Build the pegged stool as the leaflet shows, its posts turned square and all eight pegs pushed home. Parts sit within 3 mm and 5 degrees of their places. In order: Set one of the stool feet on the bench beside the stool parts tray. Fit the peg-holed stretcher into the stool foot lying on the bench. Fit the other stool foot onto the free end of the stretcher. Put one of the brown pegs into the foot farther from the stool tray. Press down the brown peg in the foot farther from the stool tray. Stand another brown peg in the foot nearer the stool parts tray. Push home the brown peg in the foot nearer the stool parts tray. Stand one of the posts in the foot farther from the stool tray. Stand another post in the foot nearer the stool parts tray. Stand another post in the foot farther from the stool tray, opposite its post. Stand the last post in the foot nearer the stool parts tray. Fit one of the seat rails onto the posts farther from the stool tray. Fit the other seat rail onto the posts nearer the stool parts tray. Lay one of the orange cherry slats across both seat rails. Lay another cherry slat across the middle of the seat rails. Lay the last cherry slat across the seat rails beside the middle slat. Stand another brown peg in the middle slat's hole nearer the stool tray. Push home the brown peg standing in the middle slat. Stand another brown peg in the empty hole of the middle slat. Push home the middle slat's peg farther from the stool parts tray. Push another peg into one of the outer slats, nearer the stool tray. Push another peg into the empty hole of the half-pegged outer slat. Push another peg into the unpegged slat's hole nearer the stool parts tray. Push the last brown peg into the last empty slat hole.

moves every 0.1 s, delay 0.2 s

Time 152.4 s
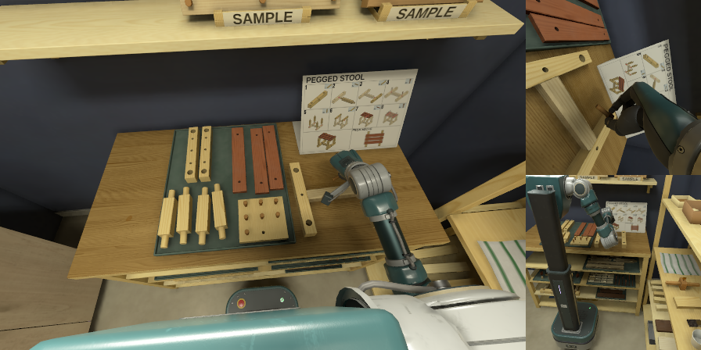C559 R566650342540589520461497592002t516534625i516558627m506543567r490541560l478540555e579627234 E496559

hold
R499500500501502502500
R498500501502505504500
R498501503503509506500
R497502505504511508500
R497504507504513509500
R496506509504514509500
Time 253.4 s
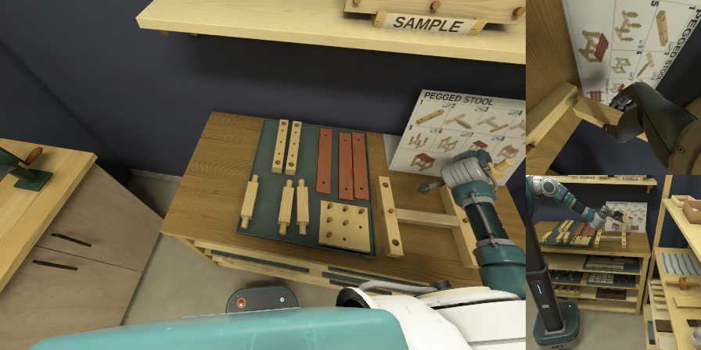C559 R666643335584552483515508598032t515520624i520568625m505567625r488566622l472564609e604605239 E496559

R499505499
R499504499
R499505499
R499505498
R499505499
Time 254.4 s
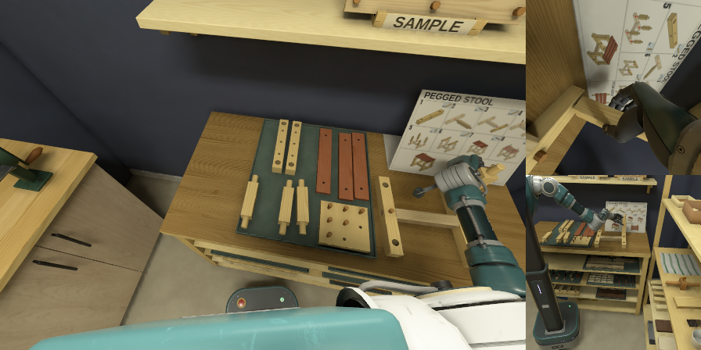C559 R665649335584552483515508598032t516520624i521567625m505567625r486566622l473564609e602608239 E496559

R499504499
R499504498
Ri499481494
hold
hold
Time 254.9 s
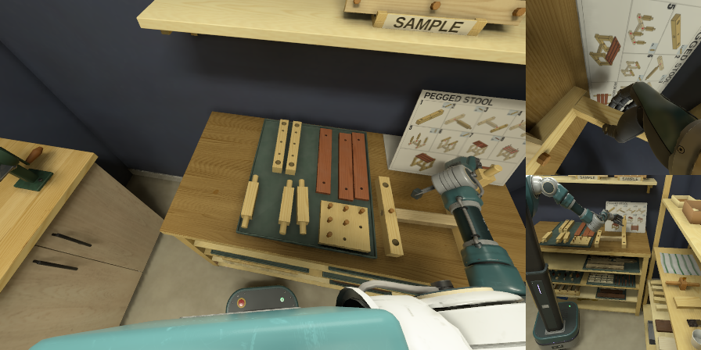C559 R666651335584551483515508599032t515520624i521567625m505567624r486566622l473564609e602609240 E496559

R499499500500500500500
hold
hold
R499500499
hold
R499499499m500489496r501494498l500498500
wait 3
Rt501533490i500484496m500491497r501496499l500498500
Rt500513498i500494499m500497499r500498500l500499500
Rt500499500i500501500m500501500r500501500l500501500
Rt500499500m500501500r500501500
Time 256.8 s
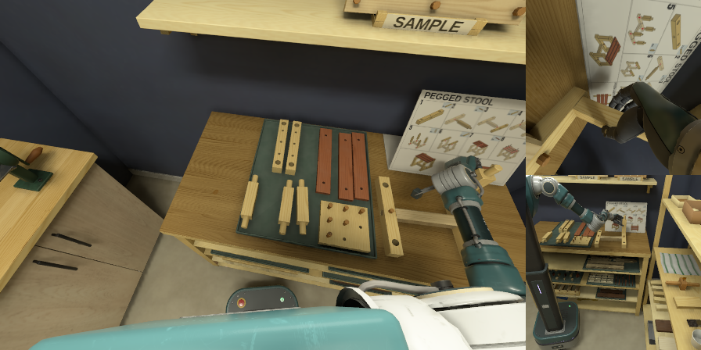C559 R666651335584552483515508599040t515516625i521571626m504570625r486570622l472568609e601609240 E496559

R498498499t500502500r501501500
R492494499t500502500m500501500
R486489500t500502500i500499500r500499500
R479482501t500502500m500499500l500499500
R476477502m500499500
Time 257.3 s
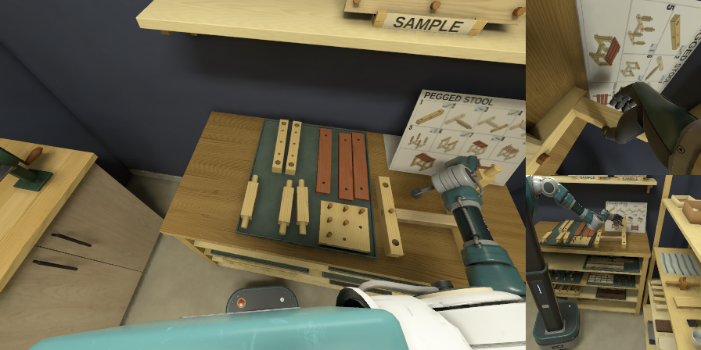C559 R665650335584551483515508599045t515516624i521576626m504576625r487577622l472578609e601609240 E496559

R473474503
R472475502
R466479500500496500500
R459484496499492501500
R450492491499488502500
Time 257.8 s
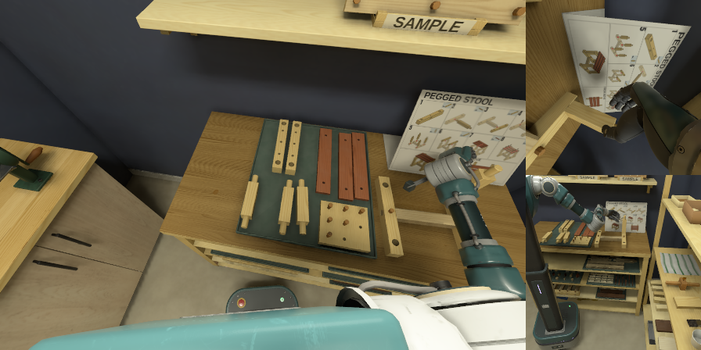C559 R653640336584552483515507599043t515518624i521575626m504575625r487576622l472578609e601609238 E496559

R445497488499485503500
R443502486499483503500
R443502487499482503500
R443503488499482503500e502492477
R444502488498482503500
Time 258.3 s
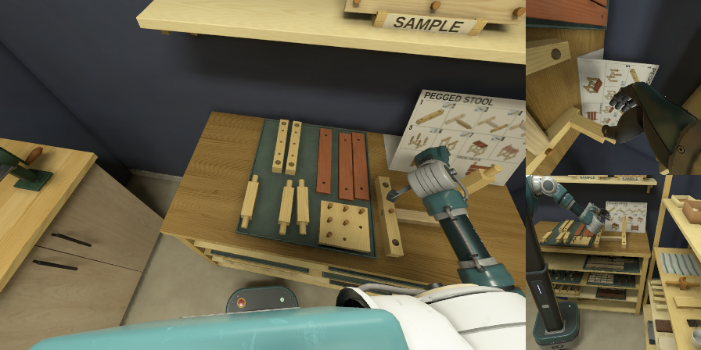C559 R629636334584554501494509599043t515518624i521575626m504575625r487576622l472578609e601608228 E496559

R444503488498483503500
R443504488498483503500
R443504489499484503500
R444504490499484503500
R444505492498484503500
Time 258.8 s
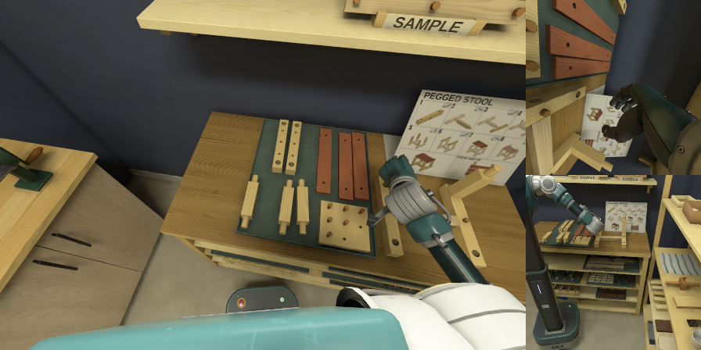C559 R601638329578558524464511593043t515518624i521575626m504575625r487576622l472578609e601606219 E496559

R444506492498484504500
R444506493498485504500
R445507493498486504500
R445507494497486504500
R445508495497486504500
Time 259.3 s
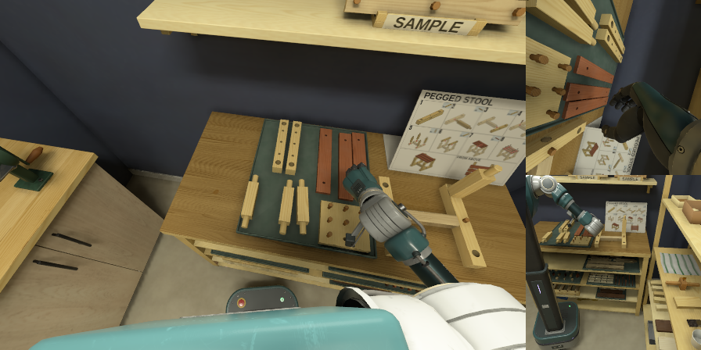C559 R573641326566563542439510579043t515518624i521575626m504575625r487576622l472578609e600607217 E496559

R445508495498486504500
R444509495498486504500
R445509496497487504500
R445509497497487504500
R445510497497487504500
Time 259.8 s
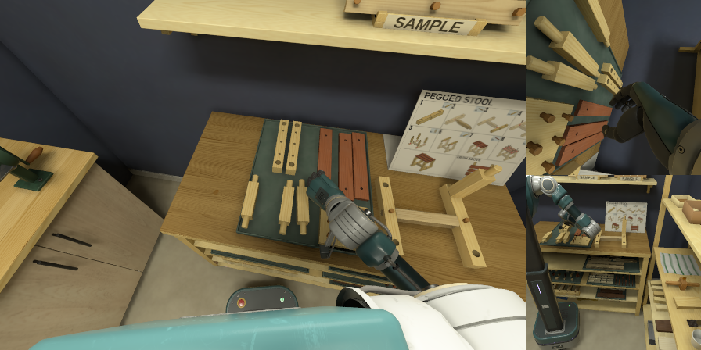C559 R546645324550568554422509562043t515518624i521575626m504575625r487576622l472578609e594614223 E496559

R445510497497487504500
R445510497497487504500
R445509497498487504500
R445510497498487504500
R446510497497487504500
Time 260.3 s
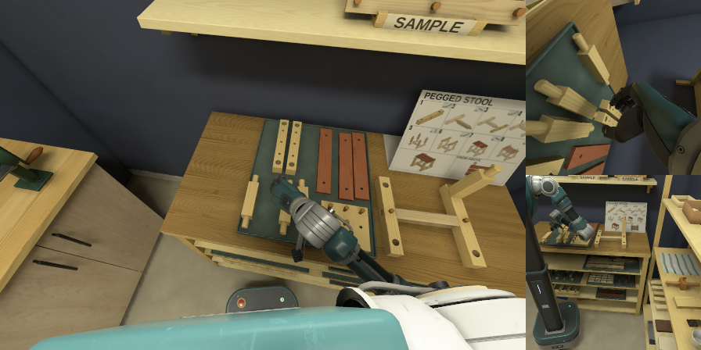C559 R518650324533573559410506542043t515518624i521575626m504575625r487576622l472578609e584623232 E496559

R449512497497488504500
R453514497497489504500
R466517497498492503500
R481517498
R493512498500498501500
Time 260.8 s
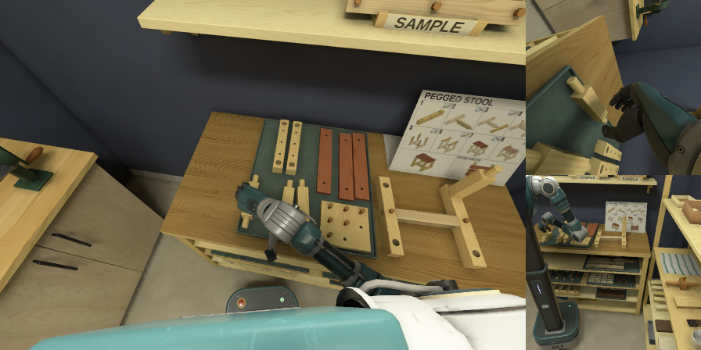C559 R491656323516578561403502522043t515518624i521575626m504575625r487576622l472578609e573630242 E496559

hold
hold
hold
hold
R501507500500501500500
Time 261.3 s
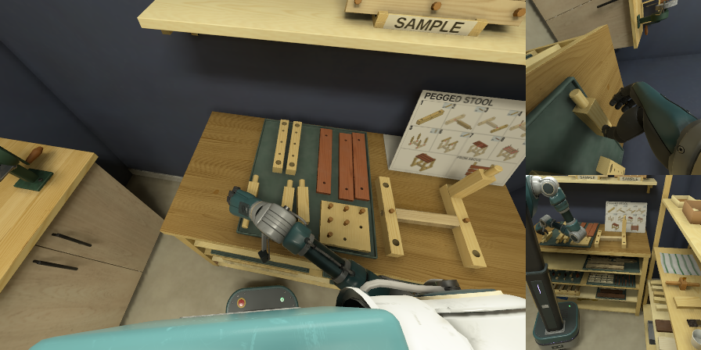C559 R486661323512578561402501518043t515518624i521575626m504575625r487576622l472578609e571631243 E496559

R502514500500501501500
R502518499
R502516499
R500514499501500500500
R499511499
R499510499
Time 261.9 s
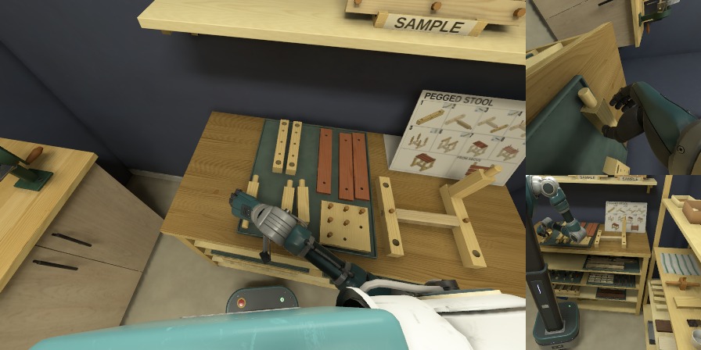C559 R487667323511579561402500519043t515518624i521575626m504575625r487576622l472578609e571631241 E496559

R499509499
R499506499
hold
hold
Rt500503500i500496500m500497500r500497500l500497500
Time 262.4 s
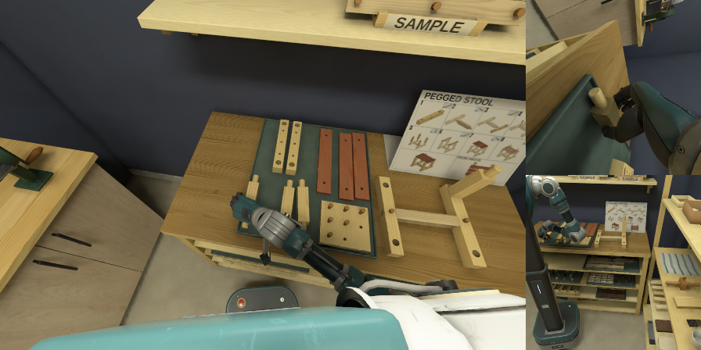C559 R487672323511578561402499519043t515518624i521575626m504575625r487576622l472578609e571631240 E496559

Rt500505500i500494500m500495500r500495500l500495500
Ri500494500r500495500l500495500
Rt500504500i500494500m500495500r500495500l500495500
Rt500506499i500495499m500498500r500494500l500494500
Rt502522494i500489497m500495498
Rt503536487i499482494m500492497
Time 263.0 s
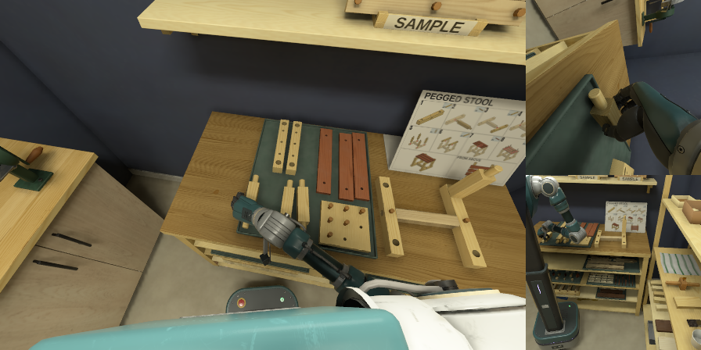C559 R487672323511578561402499519036t515520625i521571626m504571626r487571622l472572609e571631240 E496559

Rt504539485i499479493m500490496
Ri499477492m500488496r501494498l500499500
Ri500476492l500498500
hold
Rt503537485
